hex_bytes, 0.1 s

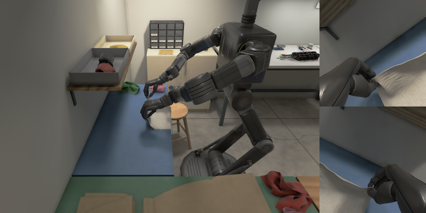R -76 651 1113, -31 91 -28, -95 -32 0, 0, tips 16 42 123, 21 55 125, 4 50 125, -13 48 122, -28 50 109. L -72 651 899, -31 95 5, 95 31 -1, 0, tips 15 -43 123, 21 -55 126, 4 -54 125, -13 -49 122, -28 -51 109. Base. Camera 1538, 0 55 84, 100 0 0

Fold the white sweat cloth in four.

8097967CD7E97FF7FAFFF80080080080080080080080080080080080080080080080A8687CD828800802FFF800800800800800800800800800800800800800800800800800800
